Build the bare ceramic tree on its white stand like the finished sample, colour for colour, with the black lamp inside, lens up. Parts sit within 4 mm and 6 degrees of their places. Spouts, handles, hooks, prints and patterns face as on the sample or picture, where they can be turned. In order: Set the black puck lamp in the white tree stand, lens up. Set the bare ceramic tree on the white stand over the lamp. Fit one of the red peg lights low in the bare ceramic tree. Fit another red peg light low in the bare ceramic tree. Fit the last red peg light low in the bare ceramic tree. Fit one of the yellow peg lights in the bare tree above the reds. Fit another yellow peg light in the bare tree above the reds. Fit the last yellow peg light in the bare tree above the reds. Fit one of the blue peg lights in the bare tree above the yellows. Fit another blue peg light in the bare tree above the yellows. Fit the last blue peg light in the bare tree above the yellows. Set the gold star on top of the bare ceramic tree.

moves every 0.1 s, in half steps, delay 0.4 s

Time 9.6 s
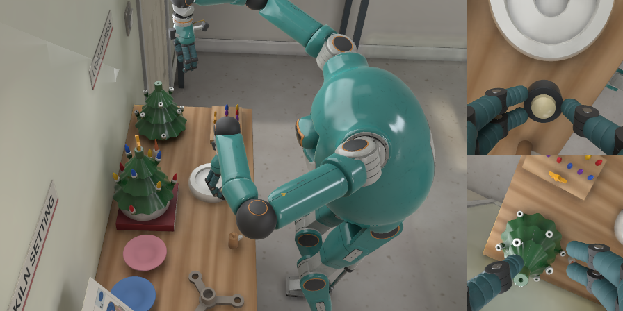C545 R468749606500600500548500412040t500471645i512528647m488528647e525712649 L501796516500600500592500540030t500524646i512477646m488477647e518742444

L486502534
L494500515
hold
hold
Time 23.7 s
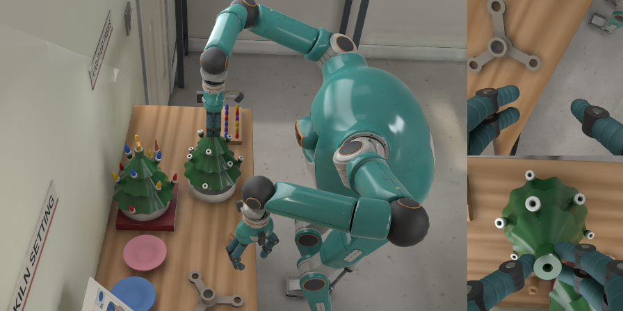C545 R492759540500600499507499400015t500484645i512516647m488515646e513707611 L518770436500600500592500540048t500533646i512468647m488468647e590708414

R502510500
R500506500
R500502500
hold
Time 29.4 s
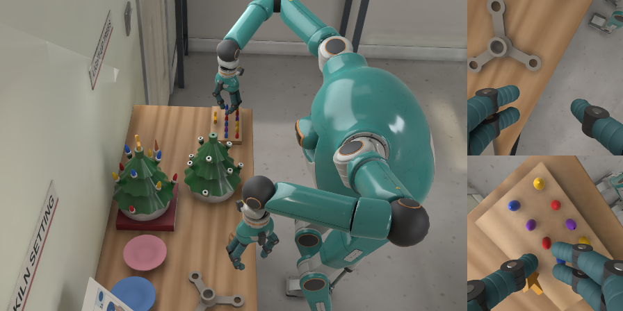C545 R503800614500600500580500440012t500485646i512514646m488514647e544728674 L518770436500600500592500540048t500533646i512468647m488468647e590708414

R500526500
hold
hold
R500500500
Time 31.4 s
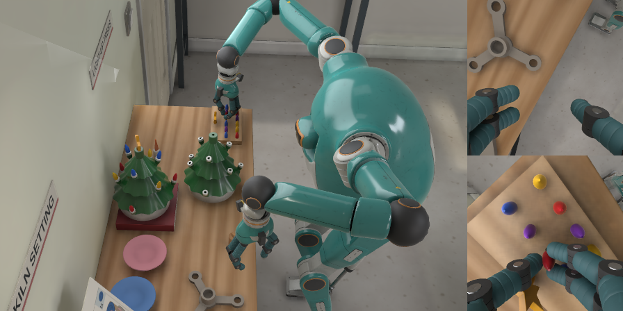C545 R502805614499600500579500439002t500490646i512510647m488508647e544729674 L518770436500600500592500540048t500533646i512468647m488468647e590708414

R528474398495524509500e439492447
R528474396495526509500e434494435
R528474396493526509500e435492425
R530474396493524509500
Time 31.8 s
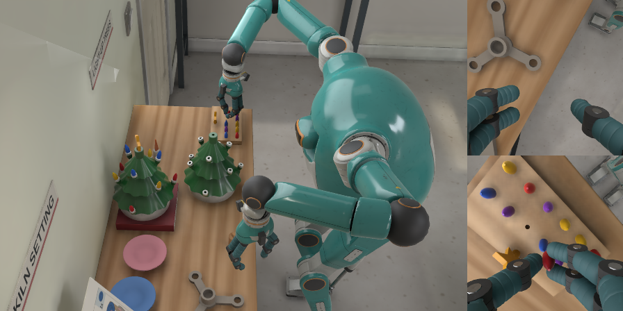C545 R504799606496600499573502432002t500490646i512510647m488508647e540727671 L518769436500600500592500540048t500533646i512468647m488468647e590708414

R530474396493524509500
R528474398493524507500
R527476400491524507500
R527478404491524507500
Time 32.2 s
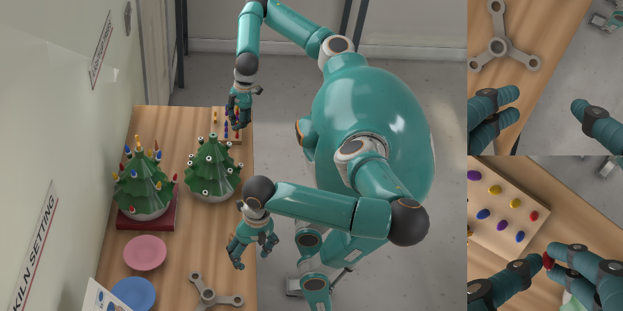C545 R511792581488599496558504419002t500490646i512510647m488508647e526726657 L518769436500600499592500540048t500533646i512468647m488468647e590708414

R521484421493520507500
R514492444495516505500e486486435
R504506469495510505500
R499518488496506502500
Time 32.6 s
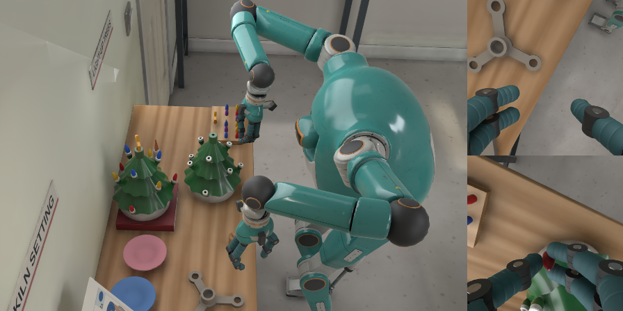C545 R517787559481598494543503410002t500490646i512510647m488508647e514723636 L518770436500600499592500540048t500533646i512468647m488468647e589708414

R498516498
R498506500498502500500
hold
hold
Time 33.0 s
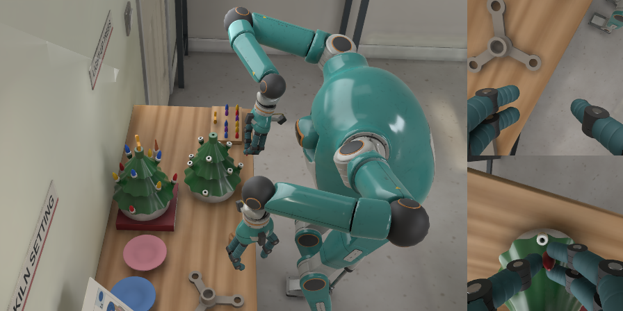C545 R520785546476597492531500405002t500490646i512510647m488508647e510721621 L518770435500600500592500540048t500533646i512468647m488468647e590708414

R495510505502500498500
R487522510504500498500
R485532508504500498500
R487534506
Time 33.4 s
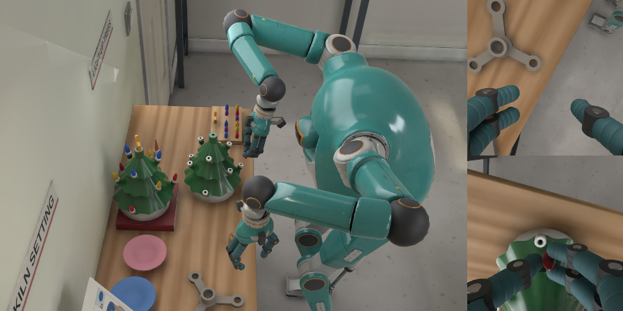C545 R519787546475597492530499404002t500490646i512510647m488508647e510723621 L518770436500600500592500540048t500533646i512468647m488468647e590708414

R490530501
R494524501
R496518498
R496516498
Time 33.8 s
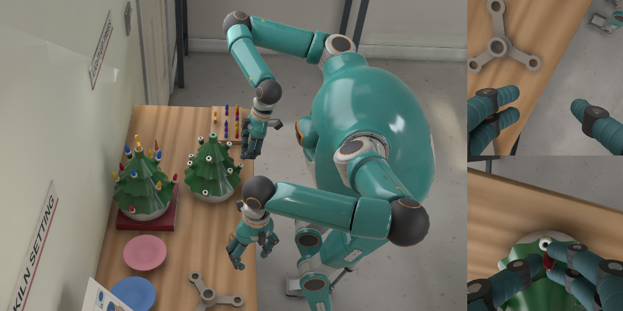C545 R517791547477597493530501404002t500490646i512510647m488508647e509725621 L518770436500600500592500540048t500533646i512468647m488468647e590708414

hold
hold
R500500500
hold
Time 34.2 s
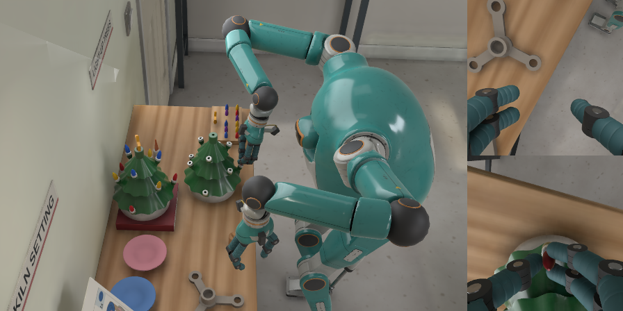C545 R516797547477597494530501404002t500490646i512510647m488508647e509729622 L518770436500600500592500540048t500533646i512468647m488468647e590708414

Rm500500499
Rt500501500i500499500m500500499
Rt500499500i500501500m500501500
Rt500497500i500502500m500502500
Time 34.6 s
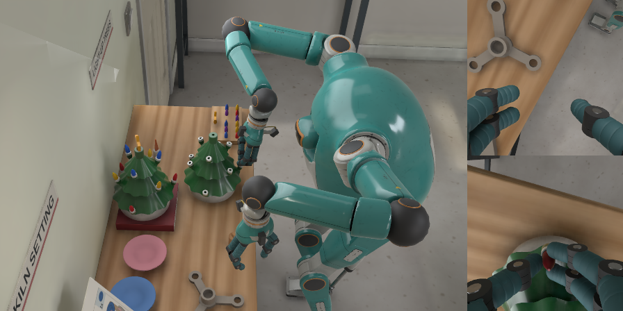C545 R515798547477597494530501404002t500490646i512510647m488508647e509730622 L518770436500600500592500540048t500533646i512468647m488468647e590708414

Rt500496500i500504500m500504501
Rt500495500i500505500m500505500
Rt500494500i500507500m500507500
Ri500504500
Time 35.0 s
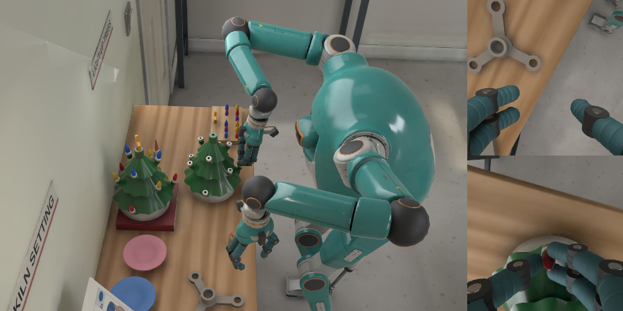C545 R515798547477597494530501404003t500489646i512510647m488509646e509730622 L518770436500600500592500540048t500533646i512468647m488468647e590708414

hold
hold
R500498500
R502492500
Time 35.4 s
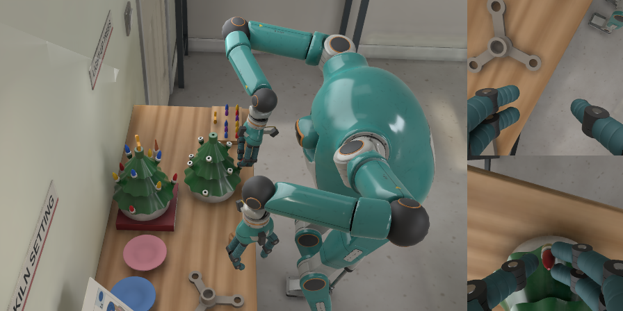C545 R515798547477597494530501404011t500485646i512514647m488513647e509730622 L518770436500600500592500540048t500533646i512468647m488468647e590708414

R504484502
R506472501500502498500
R508460503500506498500
R507460511498516496500
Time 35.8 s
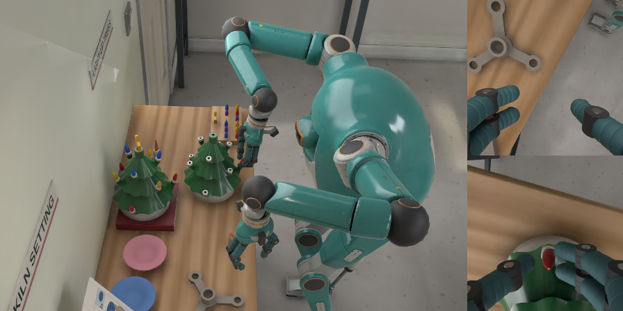C545 R515798547477597494530501404018t500482646i512517647m488517647e509730622 L518770436500600500592500540048t500533646i512468647m488468647e590708414

R505470522497528492500t500502499
R499490540495534491500t500504499i500498500m500498500
R494506555495536491500t500503500m500497500
R493516563497536488500t500502499m500498499e520506566
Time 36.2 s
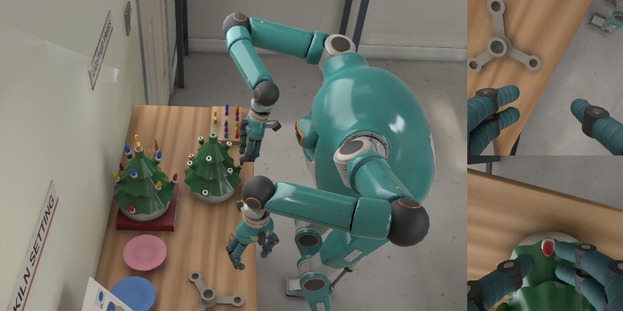C545 R517791548478597494526500404018t500481646i512517647m488517647e509726622 L518770436500600500592500540048t500533646i512468647m488468647e590708414

R491518565497538488500t500500501m500498500
R489518566497538490500t500499500i500499500
R491516565499538490500t500500501
R492516567499538490500
